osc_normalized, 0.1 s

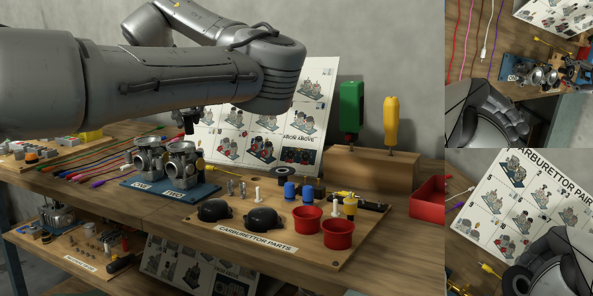R 658 24 985, -1 -1 -100, 100 0 -1, 32, tips 14 24 134, 26 76 135, 7 68 135, -11 45 64. L 576 361 1089, -58 -80 18, -27 39 88, 22, tips 15 -31 134, 25 -69 136, 6 -70 135, -11 -70 131. Base. Camera -33 -636 1204, 74 60 -30, 61 -79 -8

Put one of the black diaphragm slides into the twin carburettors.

[-0.046, 0.133, 0.000, 0.000, 0.000, 0.000, 0.68, 0.000, 0.000, 0.000, 0.000, 0.000, 0.000, 0.000, 0.000, 0.000, 0.000, 0.000, 0.000, 0.000, 0.000, 0.000, 0.000, 0.000, 0.000, 0.58, 0.000, 0.000, 0.000, 0.000, 0.000, 0.000, 0.000, 0.000, 0.000, 0.000, 0.000, 0.000, 0.000, 0.000, 0.000]
